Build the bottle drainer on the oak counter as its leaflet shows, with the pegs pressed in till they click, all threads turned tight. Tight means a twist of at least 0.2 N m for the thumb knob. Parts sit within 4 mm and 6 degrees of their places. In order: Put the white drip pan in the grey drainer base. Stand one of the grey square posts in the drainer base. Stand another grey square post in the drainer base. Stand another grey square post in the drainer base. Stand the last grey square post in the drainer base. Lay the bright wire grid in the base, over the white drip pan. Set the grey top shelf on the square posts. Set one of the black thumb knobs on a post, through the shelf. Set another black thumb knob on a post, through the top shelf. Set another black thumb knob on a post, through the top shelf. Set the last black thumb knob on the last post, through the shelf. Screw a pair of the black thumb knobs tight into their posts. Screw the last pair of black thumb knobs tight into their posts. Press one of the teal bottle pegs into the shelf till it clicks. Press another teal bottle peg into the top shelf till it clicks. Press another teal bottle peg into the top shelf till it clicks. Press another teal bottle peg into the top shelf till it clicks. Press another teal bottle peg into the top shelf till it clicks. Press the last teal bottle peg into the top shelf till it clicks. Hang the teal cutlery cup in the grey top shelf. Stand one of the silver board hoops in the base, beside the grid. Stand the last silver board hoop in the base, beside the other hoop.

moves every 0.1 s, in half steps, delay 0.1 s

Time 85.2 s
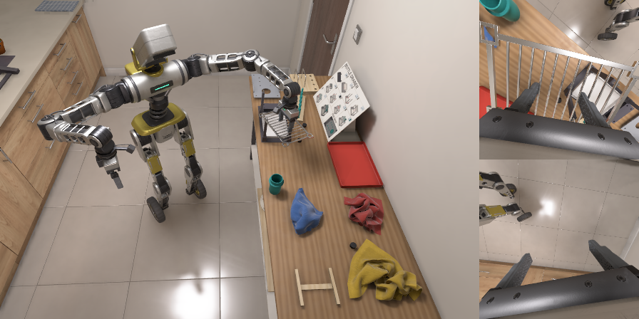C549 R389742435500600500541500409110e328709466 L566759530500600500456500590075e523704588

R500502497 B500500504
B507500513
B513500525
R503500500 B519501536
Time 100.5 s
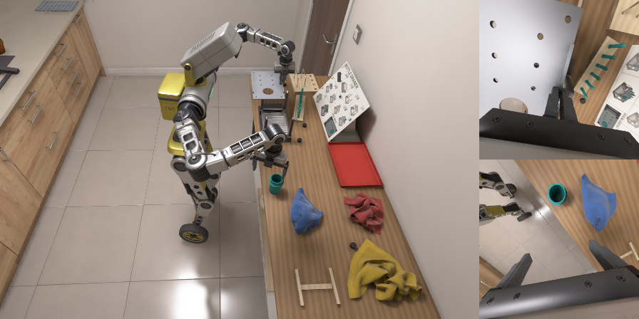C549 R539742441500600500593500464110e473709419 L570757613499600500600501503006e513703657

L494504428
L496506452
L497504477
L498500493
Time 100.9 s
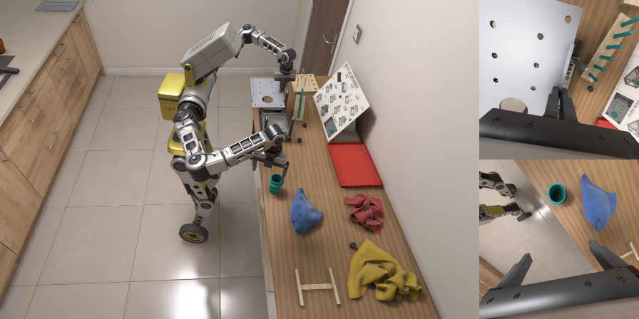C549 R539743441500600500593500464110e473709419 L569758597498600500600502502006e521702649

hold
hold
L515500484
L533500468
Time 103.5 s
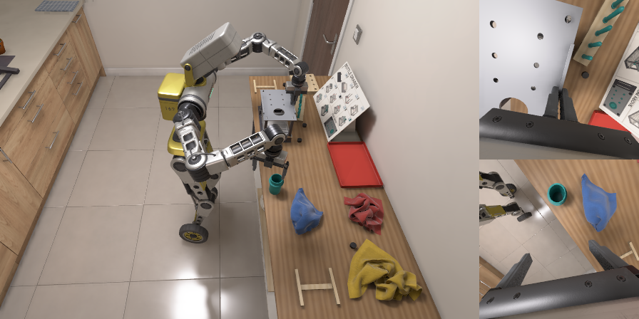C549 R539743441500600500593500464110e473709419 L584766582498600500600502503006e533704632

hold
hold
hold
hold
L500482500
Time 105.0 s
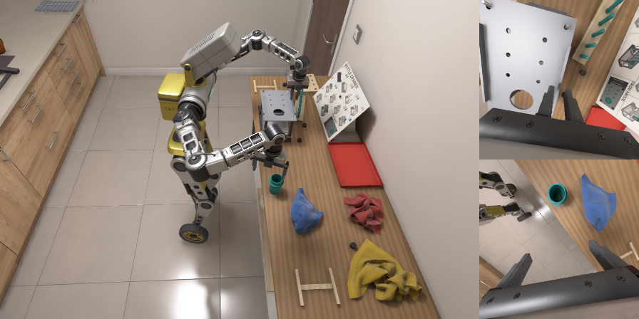C549 R539743440500600500593500464110e473709419 L584757582498600500600502502020e533700631

B489500477
R496500499 L497498497 B485500468
B482501459
R499500499 L500500497 B478501451
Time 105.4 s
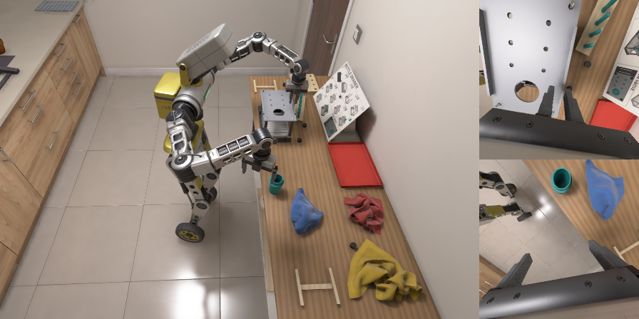C549 R525743435500600500590500457110e461709419 L581757572498600500600502495020e533700626

B475501444
B472502437
R496500499 L499498499 B469502431
B467502426
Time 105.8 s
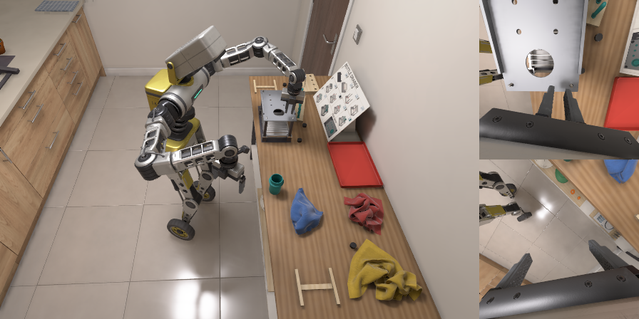C549 R489743424500600500580500440110e419709422 L571758547498600501597502475020e535700609

B466502423
B464503420
B463503419
B463503418
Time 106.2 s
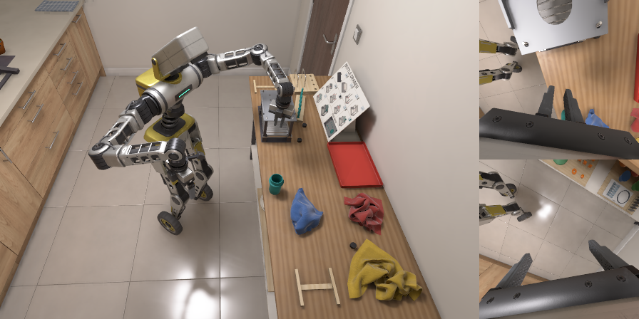C549 R443743422500600500563500423110e376709436 L553757522498600502588502453020e533700590

R500498500 B464503419
B465503420
B466502423
B468502427
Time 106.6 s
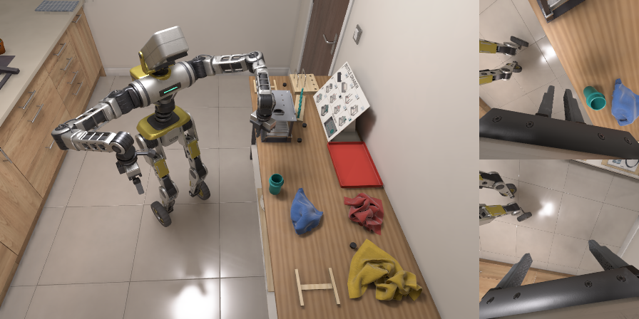C549 R404743429500600500545500411110e346709454 L532757504499600502576502435020e528700577

B470502433
B472502438
R503500500 B475501445
B479501453
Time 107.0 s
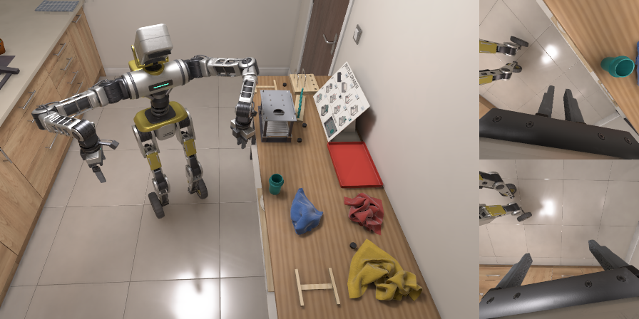C549 R366742445501600500525500403110e311709486 L507757490499600502561502420020e517700561

B483501461
R504500499 L503502500 B487500469
B491500479
L503500500 B495500488
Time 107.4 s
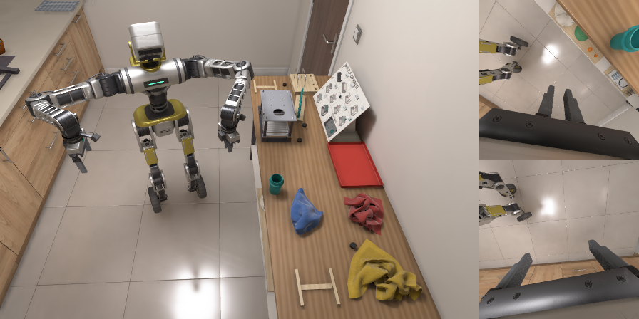C549 R352742453500600500516500401110e301709498 L496757486499600502553502415020e513700556

R503502500 L504500501 B499500496
B505500500
R501500499 B513500500
B521500499
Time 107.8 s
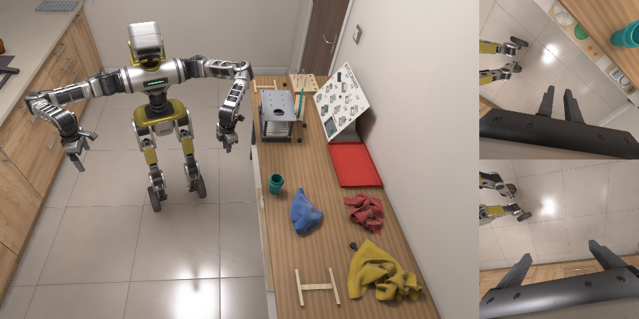C549 R351742454500600500515500401110e299709501 L496757485499600502552502415020e513700554

B528500499
L500502497 B534500498
B540500498
B546500498
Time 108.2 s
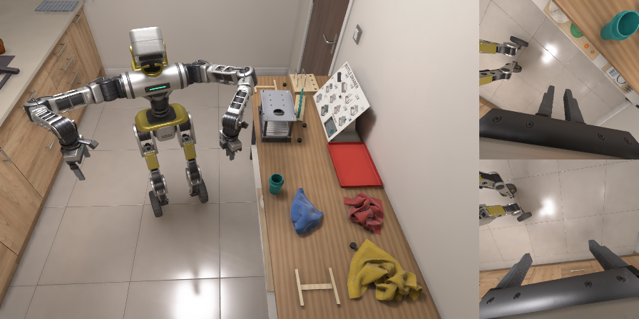C549 R356742440500600500515500401110e305709486 L501757470499600502552502414020e518700539

B552500498
B557500497
B561499497
B564499497
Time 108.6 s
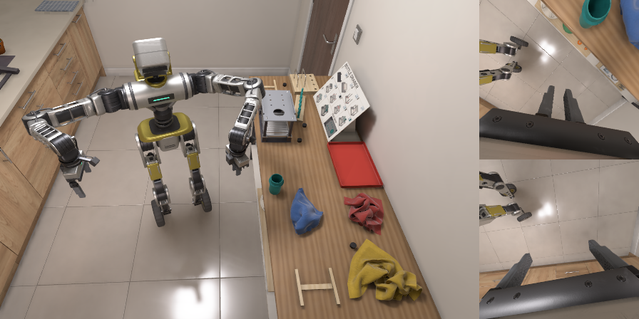C549 R363742417500600500514500401110e313709465 L509757447499600502551502414020e527700516

B567500497
B570500497
B572500497
B573500496
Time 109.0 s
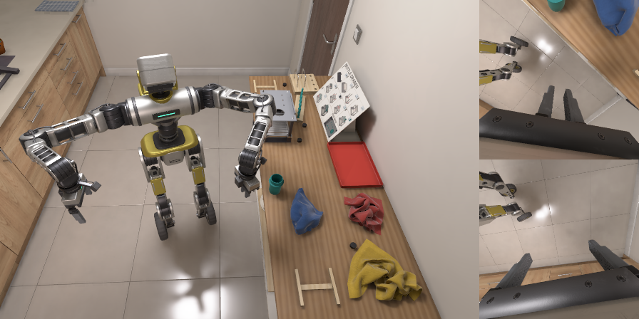C549 R372742394500600500513500401110e320709445 L517757422499600502550502414020e534700494

B573500496
B572500497
B571500497
B569500497
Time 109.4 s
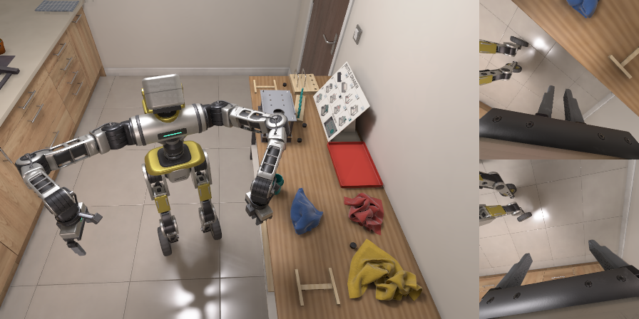C549 R382742361500600500512500401110e333709409 L528757388499600502549502413020e548700456

B566499497
B563499497
B559500497
B554500498
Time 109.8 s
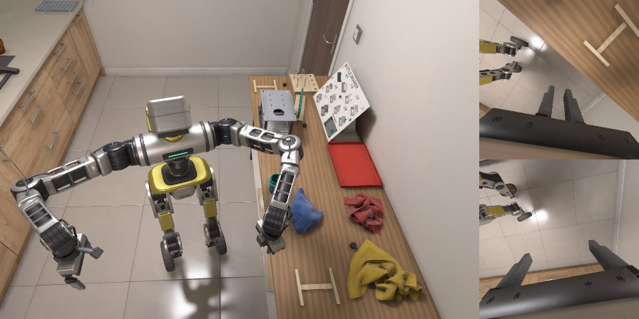C549 R389743338500600500511500401110e339709390 L535757364499600502549502413020e554700435

B549500498
B544500498
B537500498
B530500499
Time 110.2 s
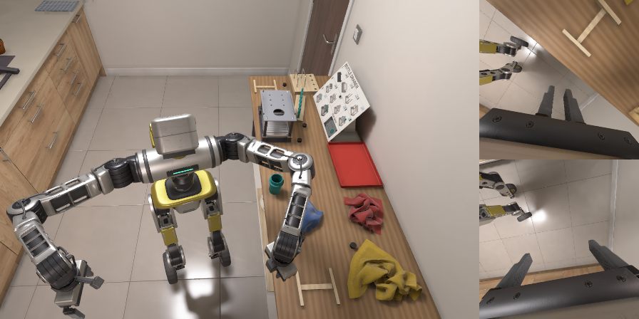C549 R396743317500600500510500401110e347709367 L542758342499600502548502412020e563700410

B524500499
B517500499
B510500499
hold
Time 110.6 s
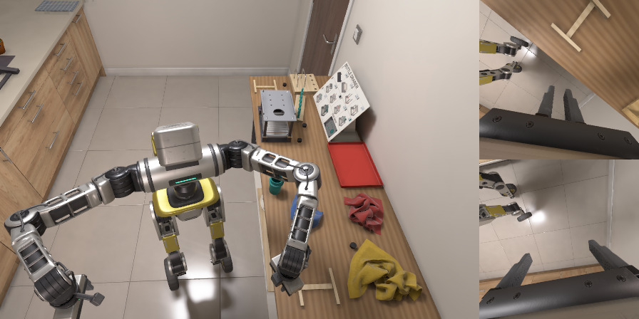C549 R398743310500600500510500401110e349709360 L545758334499600502548502412020e565700403

hold
hold
hold
hold
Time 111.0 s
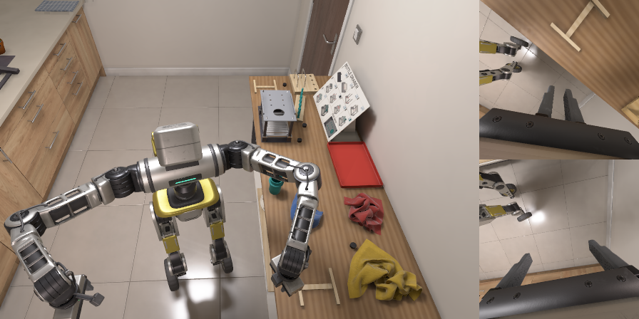C549 R398742311500600500510500401110e349709360 L544757334499600502548502412020e565700403

L520508514500488500526
L543518530500474500500
L566528544500464500500
L580532552500456500500
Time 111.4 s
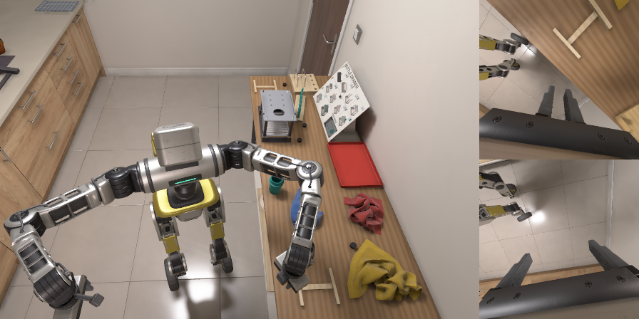C549 R398742310500600500510500401110e349709360 L553761340499600502561502421020e570702409

L584534557500452500500e538514567
L584534557499452499500e532514564
L582534557499454499500e528516563
L582534557500454500500
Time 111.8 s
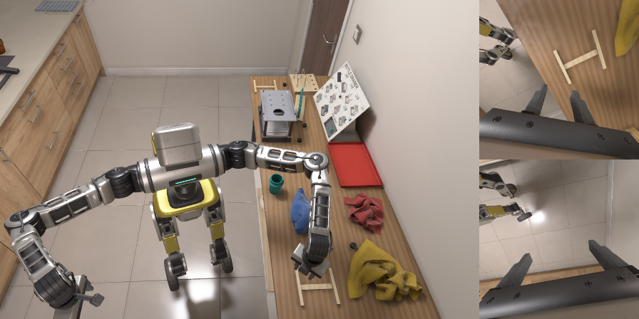C549 R398743310500600500510500401110e349709360 L571768352499600501585501447046e578706423

L584532557500452500500
L584534557500452500500
L584534557501452499500
L584534557501452499500
